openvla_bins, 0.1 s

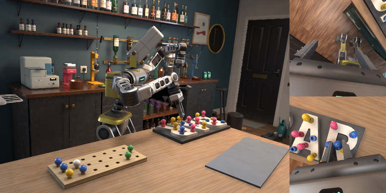R 205 99 1324, 30 95 6, -34 16 -93, 25. L 254 -154 1777, -6 98 20, -31 17 -93, 110. Base. Camera 473, 6 -98 -20

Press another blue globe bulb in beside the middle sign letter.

139 126 142 129 117 125 37 128 128 128 128 128 128 255 128 128 128
